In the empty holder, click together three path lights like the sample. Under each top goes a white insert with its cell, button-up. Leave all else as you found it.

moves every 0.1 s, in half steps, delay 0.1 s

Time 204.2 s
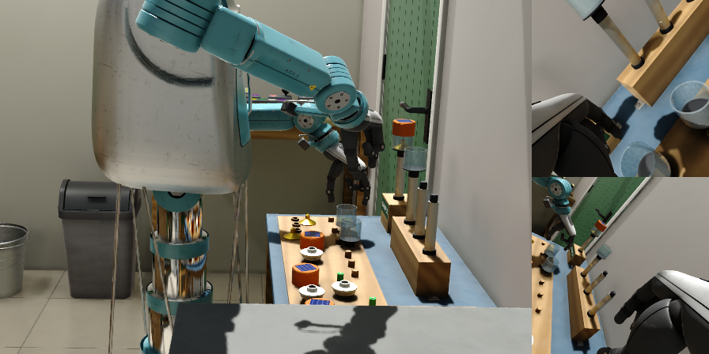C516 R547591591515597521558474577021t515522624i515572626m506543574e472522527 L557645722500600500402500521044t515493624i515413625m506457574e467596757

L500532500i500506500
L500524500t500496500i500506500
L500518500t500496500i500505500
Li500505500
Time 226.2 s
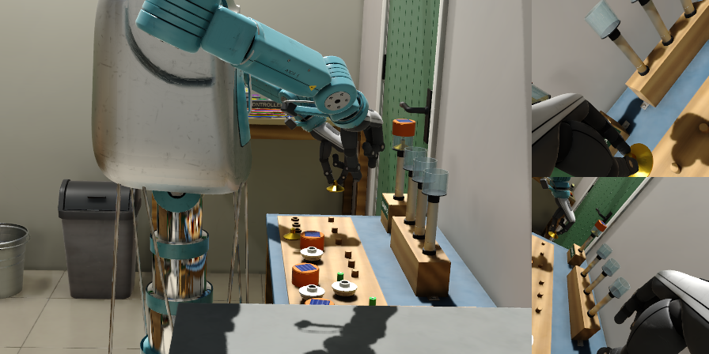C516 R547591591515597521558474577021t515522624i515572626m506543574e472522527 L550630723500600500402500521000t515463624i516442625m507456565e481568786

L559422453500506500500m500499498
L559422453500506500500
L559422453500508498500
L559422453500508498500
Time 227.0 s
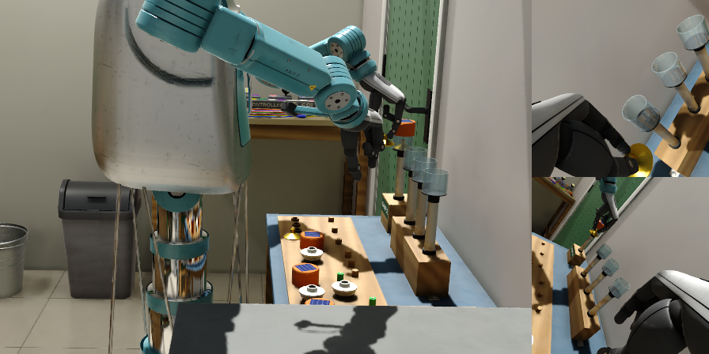C516 R547591591515597521558474577021t515522624i515572626m506543574e472522527 L576597703500600501405500532000t515463624i516442625m507455562e511570770

L573470459500506498500e559478451
L560492469500506498500
L538510482
L516522494500504500500
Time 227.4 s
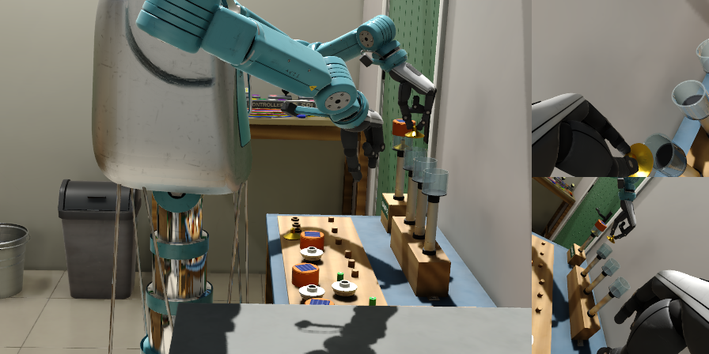C516 R547591591515597521558474577021t515522624i515572626m506543574e472522527 L590592695500600501407500536000t515463624i516442625m507455562e524566759

L504518498
L500508500498500498500
L500500500
hold
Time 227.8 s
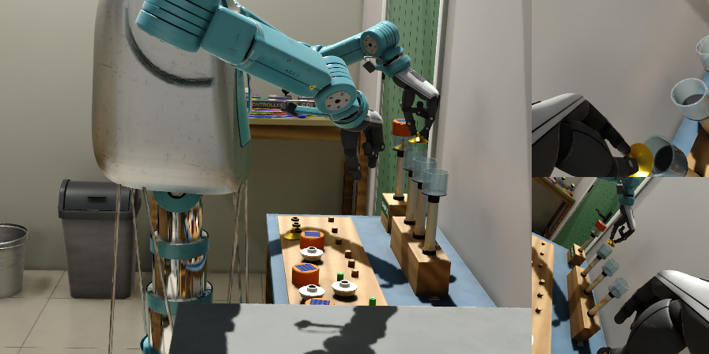C516 R547591591515597521558474577021t515522624i515572626m506543574e472522527 L591595695501600500407500537000t515463624i516442625m507455562e524567758

L498500498502500500500
L494502486504500500500
L490504474506500498500
L490508474506500498500
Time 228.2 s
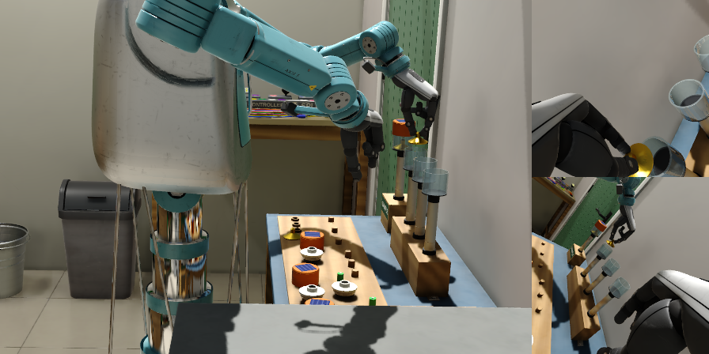C516 R547591592515597521558474577021t515522624i515572626m506543574e472522527 L590595693501600502407500537000t515463624i516442625m507455562e525567757

L492510480506500498500
L496512488
L498514496
L498518500
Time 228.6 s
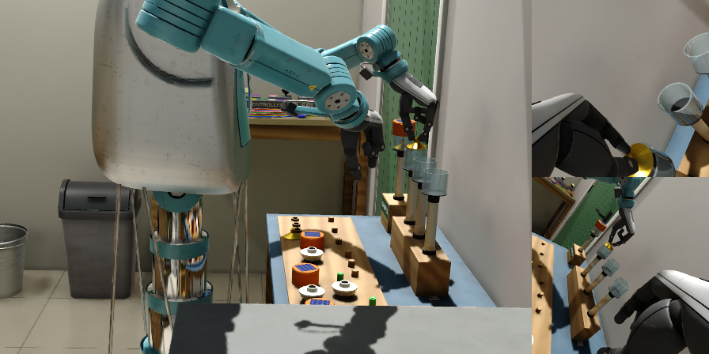C516 R547591591515597521558474577021t515522624i515572626m506543574e472522527 L589597689502600505407500537000t515463624i516442625m507455562e526569754

L498520502
L500522500
L502520500
L500514500
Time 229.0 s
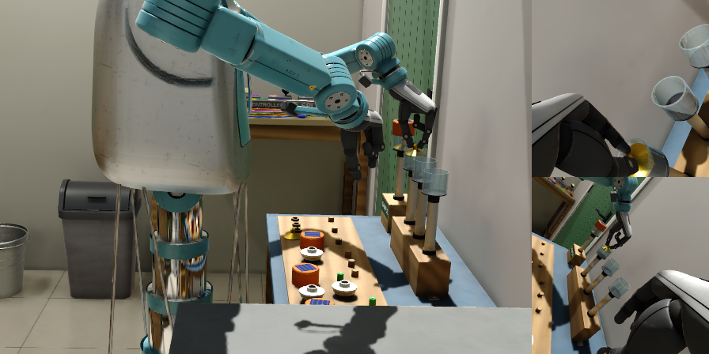C516 R547591591515597521558474577021t515522624i515572626m506543574e472522527 L589601689502600505407500537000t515463624i516442625m507455562e525570754

hold
L500500500
hold
Lt501492498i501507498
L500502500t500497499i500502499
Lt500501500i500499500
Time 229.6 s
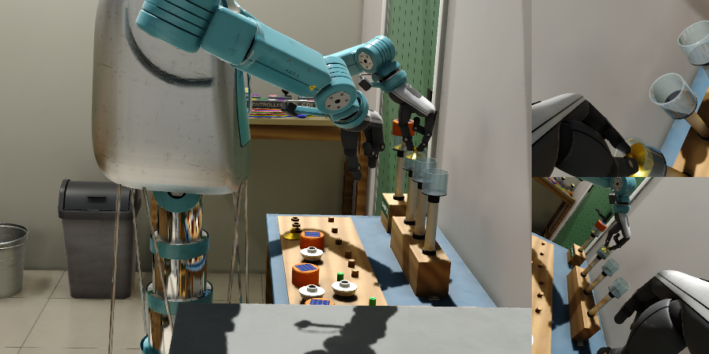C516 R547591591515597521558474577021t515522624i515572626m506543574e472522527 L589602689502600505407500537000t515463624i516442625m507455562e524571754

L500502500t500501500i500499500
Lt500502500i500498500
Lt500502500i500498500
hold
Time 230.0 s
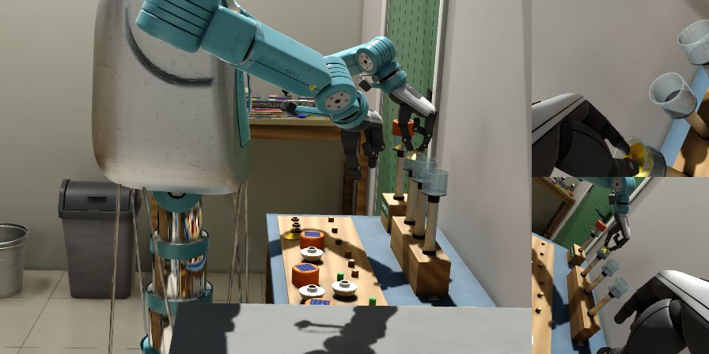C516 R547591591515597521558474577021t515522624i515572626m506543574e472522527 L589603689502600505407500537003t515465625i516440625m507455562e524571754

Lt500502500m500500502
Lm500501507
L500498500m500501505
L500486500
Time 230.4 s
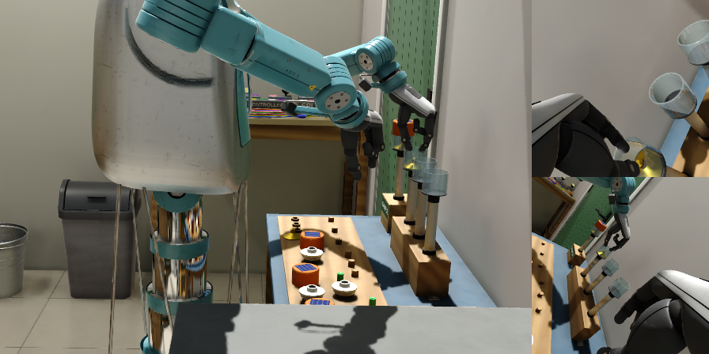C516 R547591591515597521558474577021t515522624i515572626m506543574e472522527 L589603689502600505407500537005t515467625i516438625m507456566e524571754

L496472502m500500502
L480460506
L462458512500498502500t500503500i499498500
L438476515t500507500i499494500m499500502
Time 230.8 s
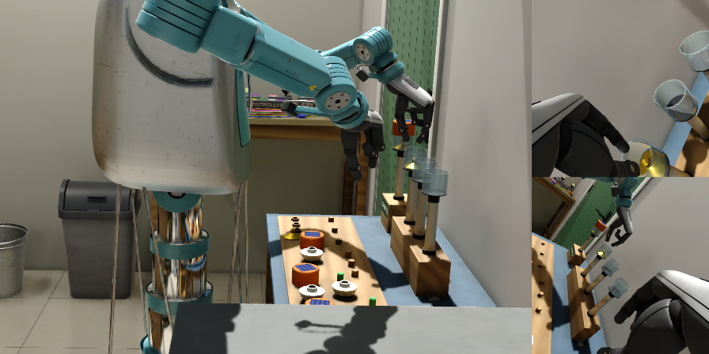C516 R547591591515597521558474577021t515522624i515572626m506543574e472522527 L586596690502600505407500536005t515467625i516438625m507456569e525570755

L422504521498496500500
L422538523498496500500m500500502
L426564523498496502500i500498500m500500502
L430574521m500500502e438524539
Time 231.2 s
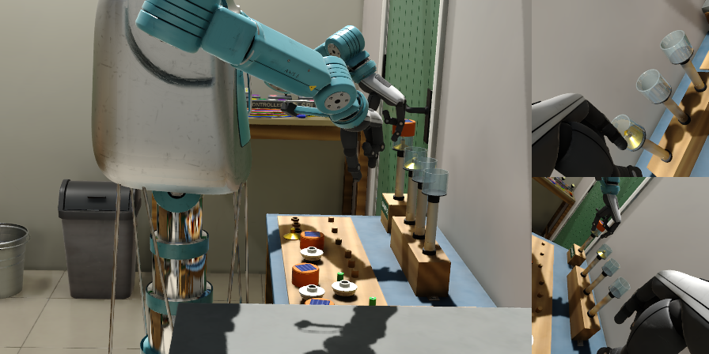C516 R547591591515597521558474577021t515522624i515572626m506543574e472522527 L572598694502600504406501534014t515474625i515433625m506456571e517572763

L430576521498496502500m500500502e436518539
L430576521m500500502
L430576521498496502500
L432574521
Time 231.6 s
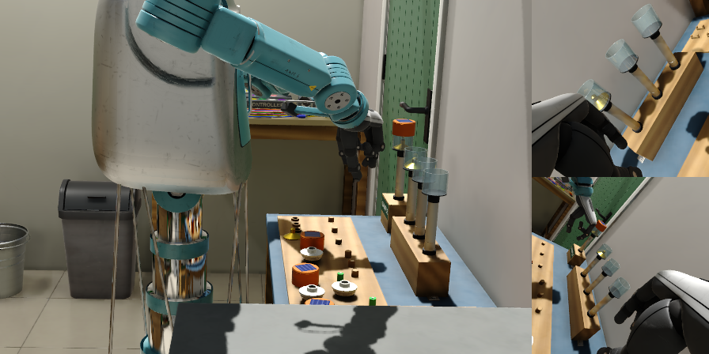C516 R547591591515597521558474577021t515522624i515572626m506543574e472522527 L555616699501600503405500532015t515474624i515432626m506456573e503577771

L430574521498498500500
L430574521498496500500
L430576521
L432574521500496500500
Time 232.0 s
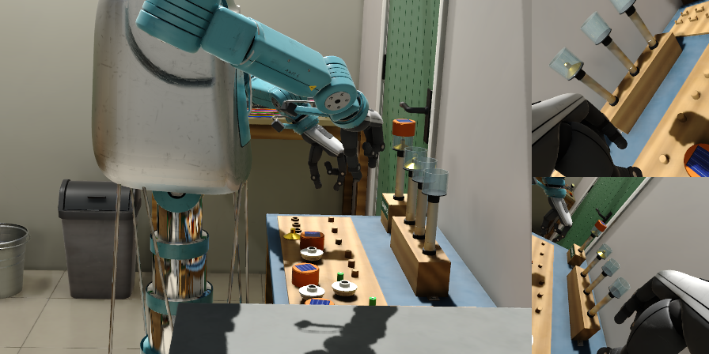C516 R547591591515597521558474577021t515522624i515572626m506543574e472522527 L540631703501600501404500529015t515474625i515432626m506456574e488579777

L434572519
L442562517498498502500
L454552513498498502500e470496508
L470538510
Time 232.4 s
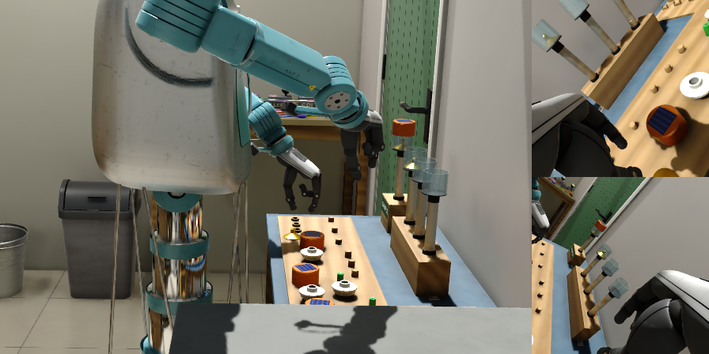C516 R547591591515597521558474577021t515522624i515572626m506543574e472522527 L527646707500600500404500527015t515474625i515432626m506456574e476579779

L484528506
hold
L498504500
hold
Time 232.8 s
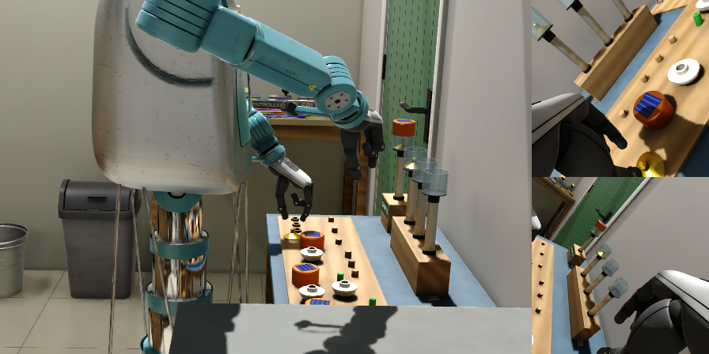C516 R547591591515597521558474577021t515522624i515572626m506543574e472522527 L523651708500600500404500527015t515474625i515432626m506456574e473579779

hold
L502508500
L502516500t500497500i500503500
L500524500t500494500i500506500
L500528500
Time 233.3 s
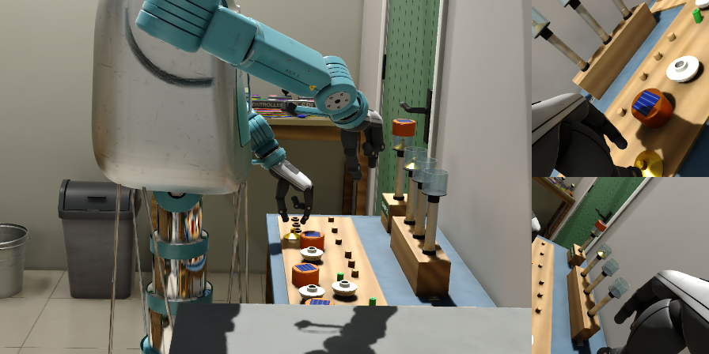C516 R547591591515597521558474577021t515522624i515572626m506543574e472522527 L524653708500600500404500527013t515473625i515433626m506456574e473580779

L500526500t500495500i500506500
L500518500t500495500i500506500
Lt500495500i501506500
L500502500t500495500i501506500
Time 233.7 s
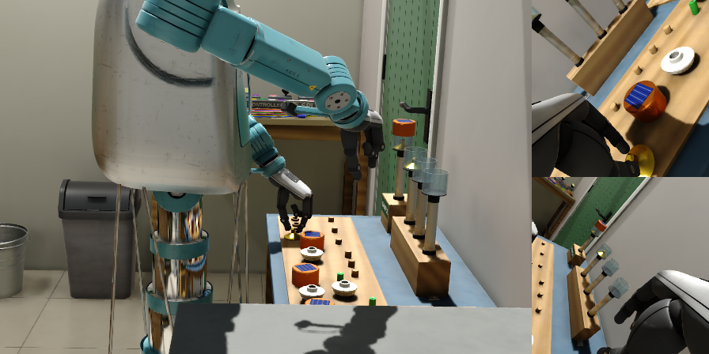C516 R547591591515597521558474577021t515522624i515572626m506543574e472522527 L524657708500600500404500527005t515467625i515439626m506456574e472582777

Lt500497500i501505500
Lt501496498i501505498
Lt501492497i501508496m500500497
Lt501489496i501511495
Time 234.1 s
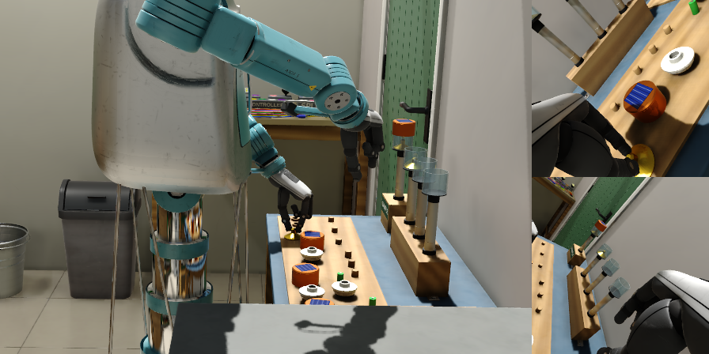C516 R547591591515597521558474577021t515522624i515572626m506543574e472522527 L524658708500600500404500527001t515465625i516443626m506456574e472582777

L500498500i502510496m500500497
L500484498m500500497
L502468498m500500497
L516450492i501510497m500500497
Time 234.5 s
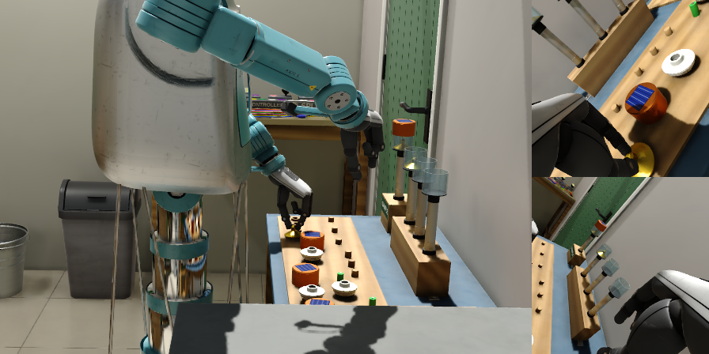C516 R547591591515597521558474577021t515522624i515572626m506543574e472522527 L524655708500600500404500527000t515464624i517443625m506456570e472581777

L534438482500502500500
L552428471500506500500m500500497e550498497
L564420465500508500500e564500489
L568418463500508500500e568502481
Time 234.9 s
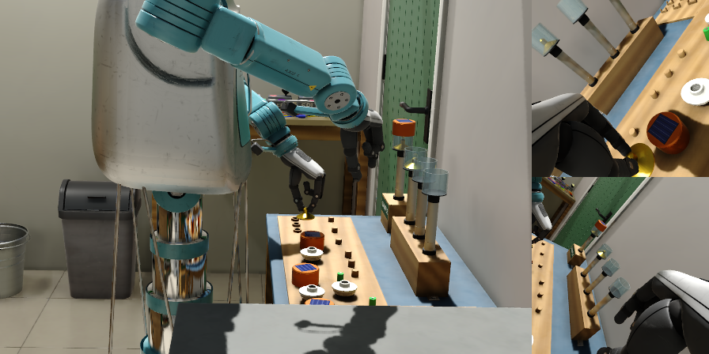C516 R547591591516597521558474577021t515522624i515572626m506543574e472522527 L532642704500600500405500530000t515464624i516443625m506456567e478580778

L568418461500508500500t501490497m500500497
L568418461500506500500
L568418463500506500500
L568418463500508500500
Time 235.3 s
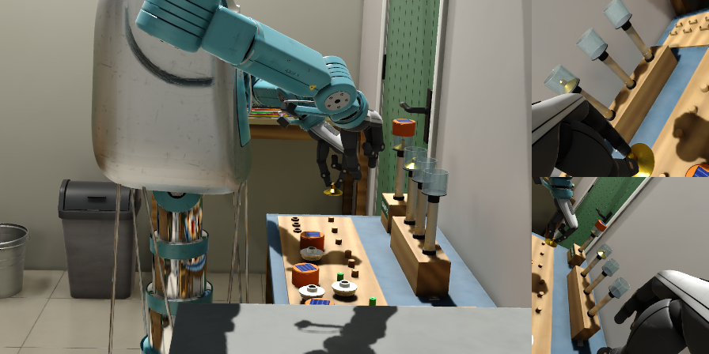C516 R547591591515597521558474577021t515522624i515572626m506543574e472522527 L547624695500600500406500535000t515464624i516444625m507456564e493581773

L570418463500508500500
L568418463500508500500
L568418461500506500500
L573422459500506500500e579464451
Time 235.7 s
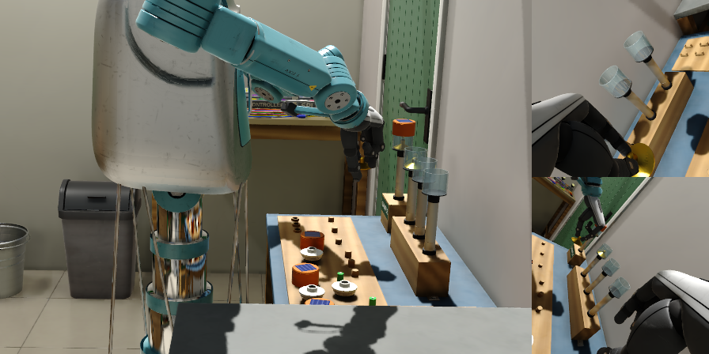C516 R547591591515597521558474577021t515522624i515572626m506543574e472522527 L561607688500600501408500540000t515464624i516444625m507456563e510578764

L577430457500508500500
L585450453500508498500
L589470449500508498500
L583488453500506500500
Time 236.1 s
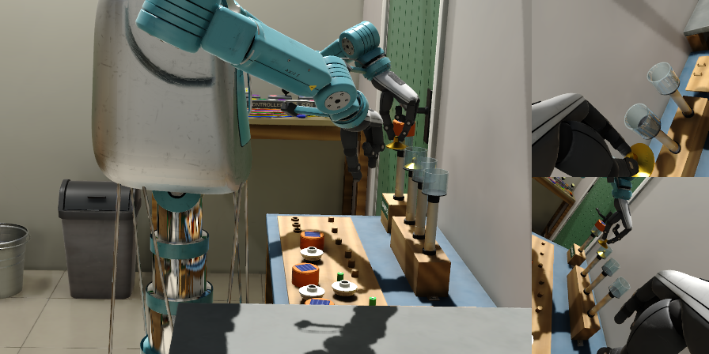C516 R547591591515597521558474577021t515522624i515572626m506543574e472522527 L578594678500600501411499545000t515464624i516444625m507456563e525571752

L570500461500504498500
L548508473498504498500
L528512484
L512510494
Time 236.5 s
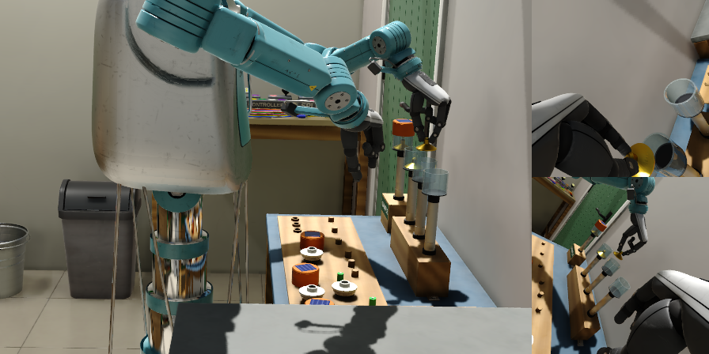C516 R547591591515597521558474577021t515522624i515572626m506543574e472522527 L591593670499600500413499548000t515464624i516444625m507456563e532567741

hold
hold
hold
L496502490502500504500
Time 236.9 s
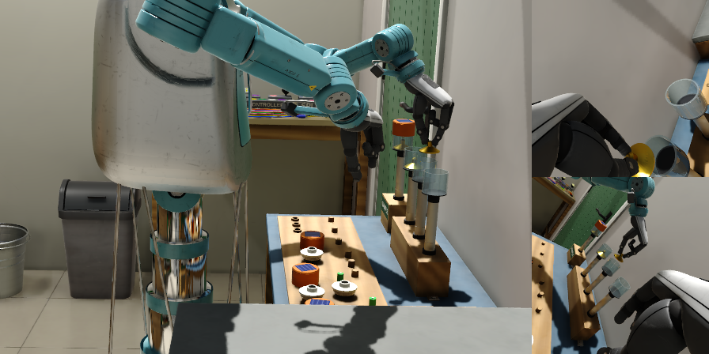C516 R547591591515597521558474577021t515522624i515572626m506543574e472522527 L592594670500600500412500548000t515464624i516444625m507456563e533567740

L492504480504500510500
L490508476502500512500
L492512480502500510500
L496512488
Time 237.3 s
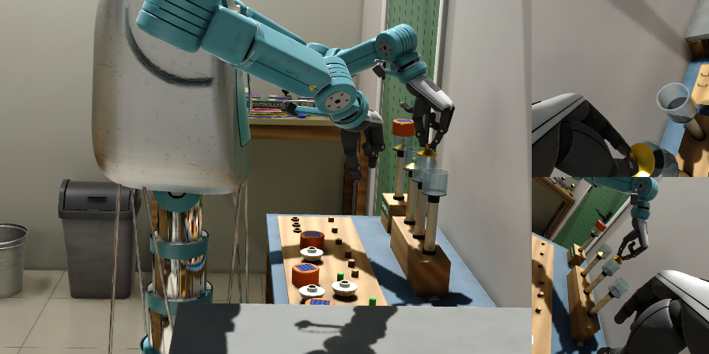C516 R547591591515597521558474577021t515522624i515572626m506543574e472522527 L591596666493600502413493548000t515464624i516444625m507456563e534566736

L498512496
L500516500
L500520500
L500524500
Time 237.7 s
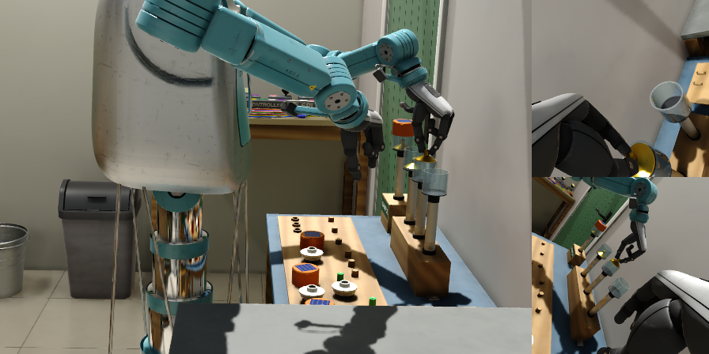C516 R547591591515597521558474577021t515522624i515572626m506543574e472522527 L590599665492600502413492548000t515464624i516444625m507456563e534567734

L500522500
L500514500
hold
hold
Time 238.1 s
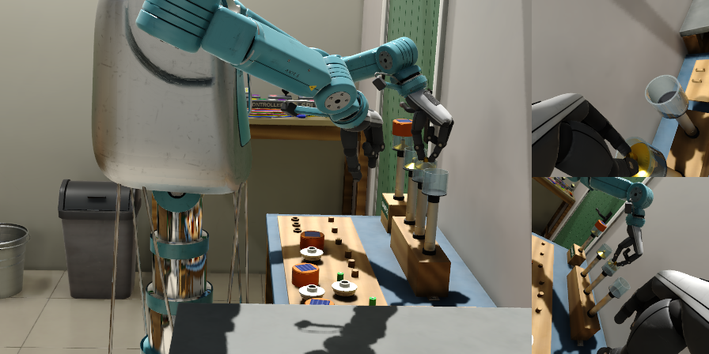C516 R547591591515597521558474577021t515522624i515572626m506543574e472522527 L590602665492600502413492548000t515464624i516444625m507456563e533569734

hold
L500502500t501495498i501505498
Lt499500500i500501500
L500502500t500501500i500499500
Lt500501500i500498500
Lt501502500i500498500
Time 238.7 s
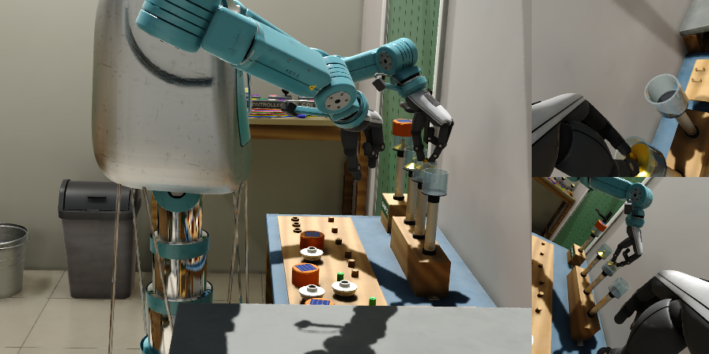C516 R547591591515597521558474577021t515522624i515572626m506543574e472522527 L590603665492600502413492548002t515466624i516442626m507456563e533569734

Lt500502500i499497500
Lt500502500m500500501
Lt500501500
Lt500499500i500499500
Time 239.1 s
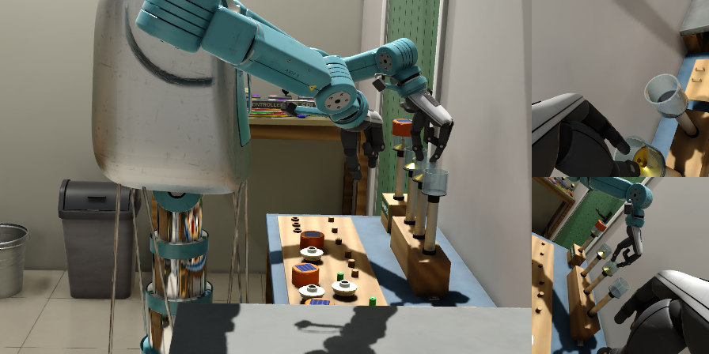C516 R547591591515597521558474577021t515522624i515572626m506543574e472522527 L590603665492600502413492548005t515468624i515440626m507456564e533569734

R504504500498502500500t500504500i500496500 L500494500
R512510500498506502500t500506499i501493499m500500499 L500480500
R516524500496512504500t500501500i500498500m500501500 L494468510500502500500
R516542498494518504500t500502500i500496499 L484464528498504498500t500501500i500499500m500501503
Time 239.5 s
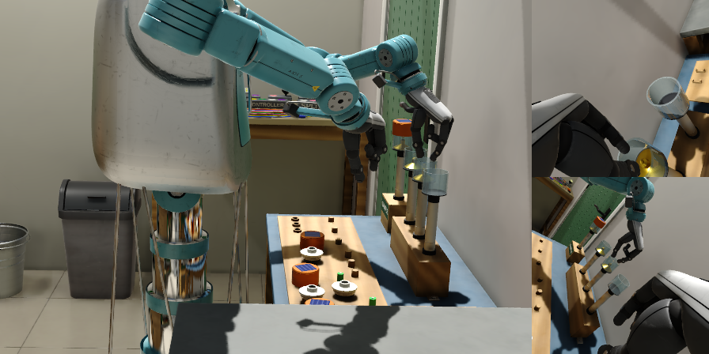C516 R549592591515597519561476576015t515525624i516567625m506543574e473523527 L590600665492600502413492549005t515467624i516439626m507456564e533568734

R512558500494524504500t501510498i501489497m500500498 L471470550496506494500m500502504
R506566502494526506500t500499500i500499500m500500501 L463478562496508494500m500500507
R500568500494526506500t499498501i499504501m500500501 L459486568496510494500m500500505
R498574498494528506500i499507502m500500501 L455486573496512492500m500499504e457500589
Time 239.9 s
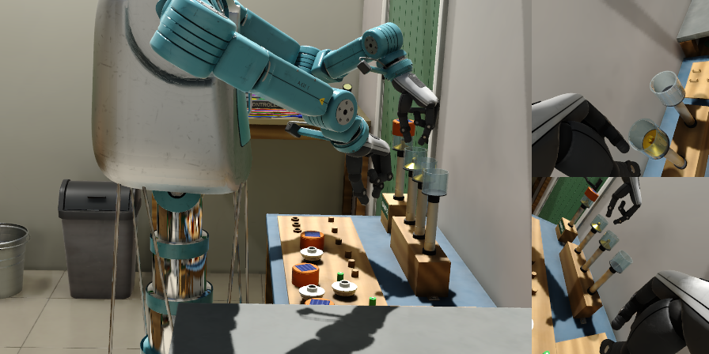C516 R551605591514598513573481565009t516529623i516562624m506543574e477530527 L584594676497600500415497553005t515468624i516438626m507457570e530569745

R498582498494530508500 L451484581494512490500
R500590500494534508500 L447484587494514492500m500500502
R500594500494536508500t500501500 L445486591494514492500m499500502
R500596498494536510500 L443488591494514492500
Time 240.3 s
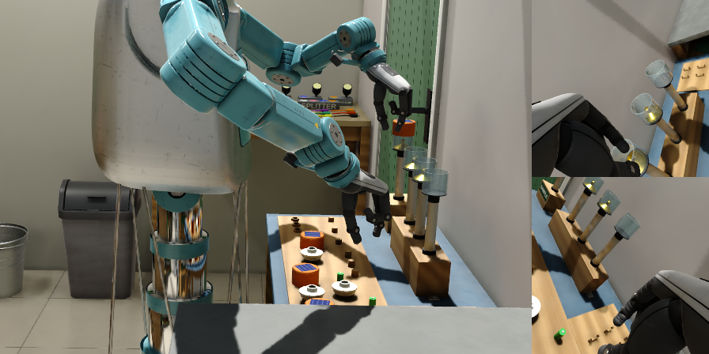C516 R550624591510599506587489547016t515525625i515568626m506544574e480542529 L573591693504600496421505561006t515468624i516438626m507457573e518568765

R500594498494534510500 L441492591492514492500
R500588500496530510500e510572530 L441496593492514492500
R500576502496526508500 L441498593492514490500
R502558500496520506500 L441502591492514492500
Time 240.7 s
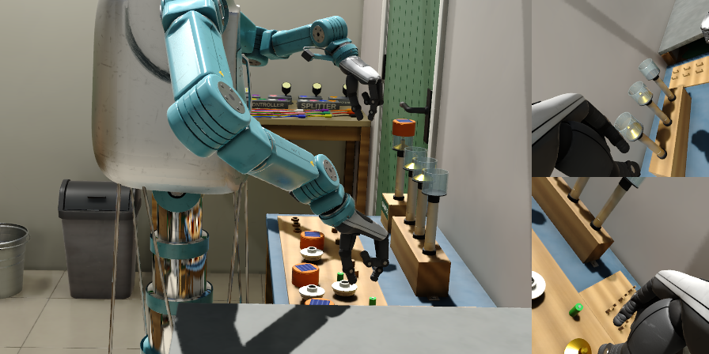C516 R550641591504600502596496528015t515526625i515568626m506544574e482559534 L562589710509599491427513567006t515468624i516438626m506457574e497559787

R500542500498514504500 L439506587492514492500
R500524500500508502500 L447504577492512494500
L459502563494510494500
R500502500 L469504552496506496500e466422498
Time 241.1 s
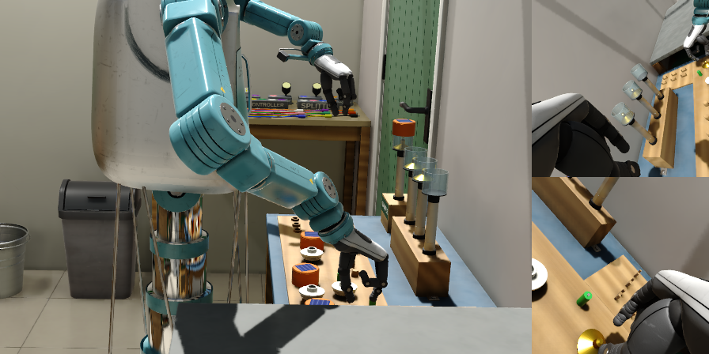C516 R550651591500600500599500517015t515526625i515568626m506544574e483567539 L549590730514597483436522574006t515468624i516438626m506457574e475530798

L478504540496504496500e468462498
L486502526e480484498
Le492490500
L498502502500502500500
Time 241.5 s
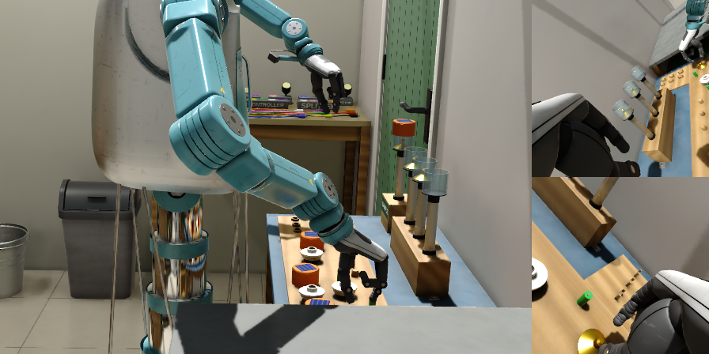C516 R550651591500600500599500517015t515526625i515568626m506544574e482567539 L545591737517597480438526575006t515468624i516438626m506457574e469519798

hold
hold
hold
hold
R502508500
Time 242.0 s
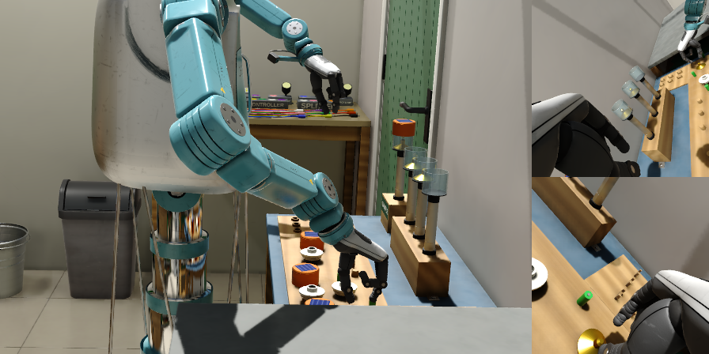C516 R550651591500600500599500517015t515526625i515568626m506544574e482567539 L544591737517597480439526575006t515468624i516438626m506457574e469518798

R502516500t500504500i500497500
R500524498t500506500i500494500
R500528498t500506500
R500524500t500505500i500494500
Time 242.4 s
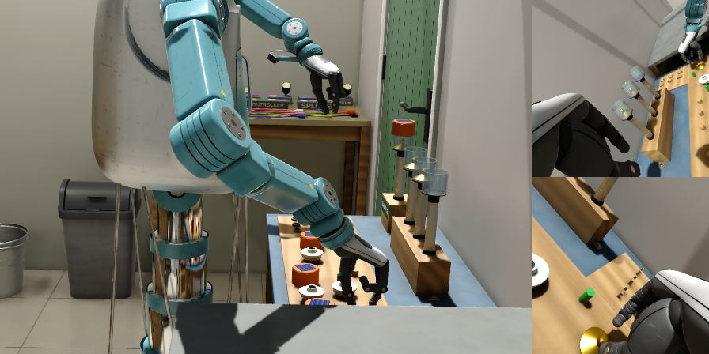C516 R550654591500600500599500517011t515529625i515565626m506543574e482569540 L545591737517597480439526575006t515468624i516438626m506457574e469518798

R498516500t500505500i500494500
R498508500t500505500i501494500
R500504502t500505500i501494500
Rt500502499i500497499
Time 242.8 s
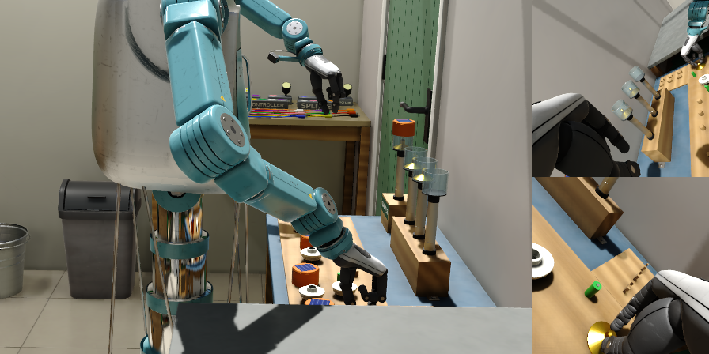C516 R550658591500600500599500517002t515534625i516559626m506543574e482571541 L545591737517597480439526575006t515468624i516438626m506457574e469518798

Rt501506498i501494498m500500499
R500500498t501510496i502490496m500500497
Rt501511496i502489496
Rt501511496i502489496m500500497
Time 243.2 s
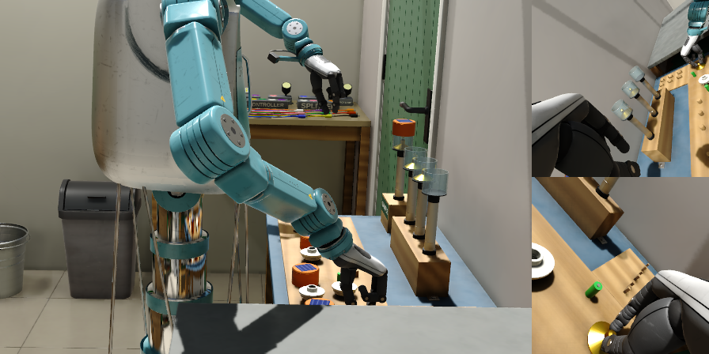C516 R550658591500600500599500517000t515535624i516557626m506544573e482572541 L545591737517597480439526575006t515468624i516438626m506457574e469518798

Rm500500497
R500492500t501511497m500500497
R500476500m500500497
R504456504
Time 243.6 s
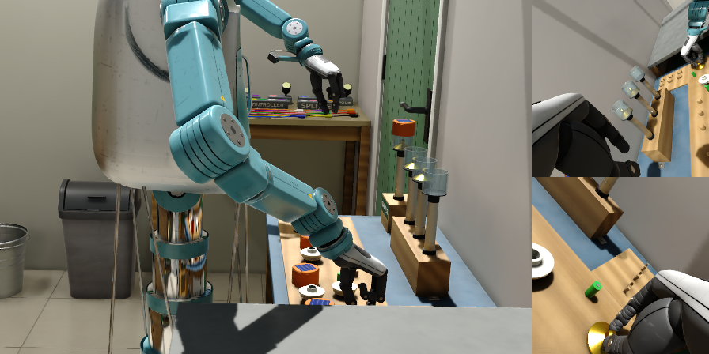C516 R550657590500600500599500517000t515536624i517557626m506544569e482571541 L545591737517597480439526575006t515468624i516438626m506457574e469518798

R508436508500498502500t502511497m500500497
R520422520500496502500
R538416536500494500500
R547416549500492500500m500500497
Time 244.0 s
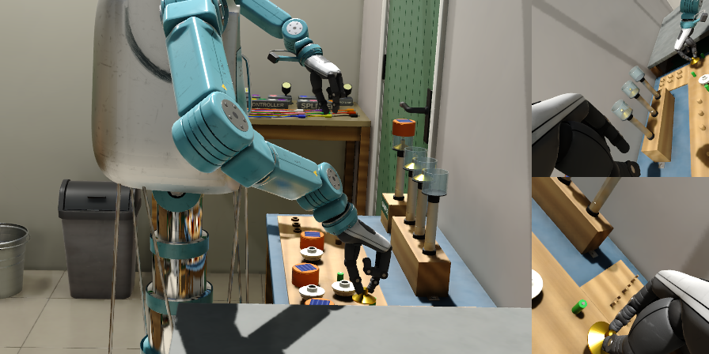C516 R552645593500600500598500518000t515536624i517557626m506544566e484565538 L544591737517597480439526575006t515468624i516438626m506457574e469518798

R551414555500490500500e554496513
R551414555500490500500e558496517
R551416553500490500500m500501499
R551414553500490500500
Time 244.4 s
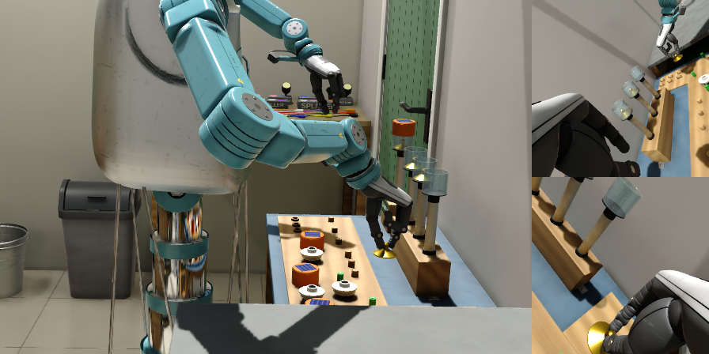C516 R562626603500600500597500524000t515536624i517557626m506544563e495564540 L544591737516597480439526575006t515468624i516438626m506457574e469518798

R551414553500492500500
R551414553500492500500
R551416553500492500500t503511496
R553422555500490500500
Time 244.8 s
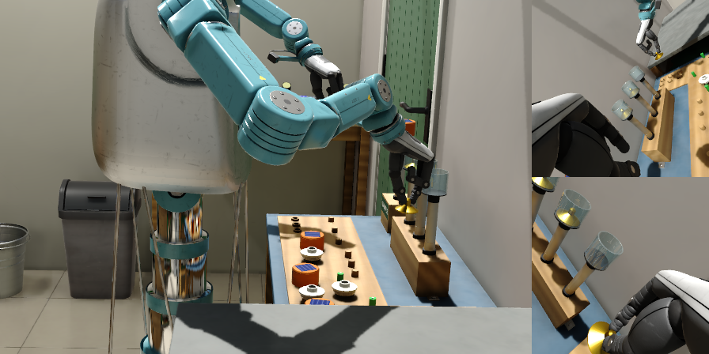C516 R573608615500600500595500531000t515536624i517557626m506545563e508564547 L545591737517597480439526575006t515468624i516438626m506457574e469518798

R559432561500490500500
R559454565500492498500
R555480563500494498500
R543500549500494500500
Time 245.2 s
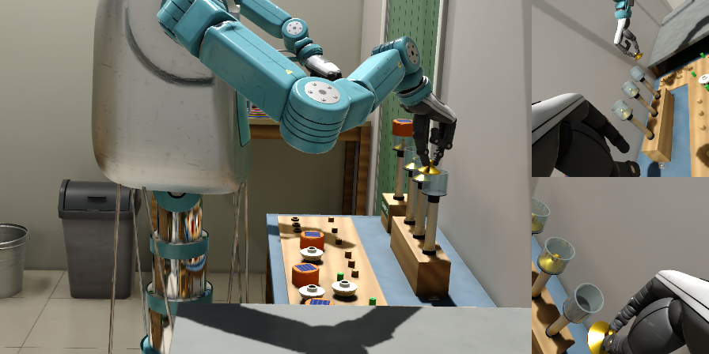C516 R585594628500600500593500537000t516536624i517557626m506545563e523562559 L545591737517597480439526575006t515468624i516438626m506457574e469518798

R530508530
R516508514502498498500
R506506506
hold
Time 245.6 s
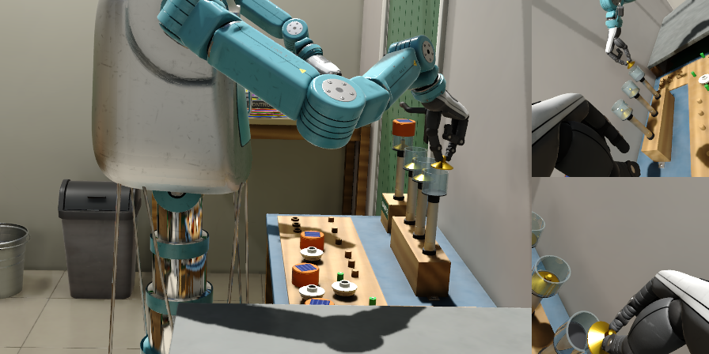C516 R592594635500600500592500540000t516536624i517557626m506545563e529562567 L545591737516597480439526575006t515468624i516438626m506457574e469518798

hold
hold
R494502512
R490504524e506500508
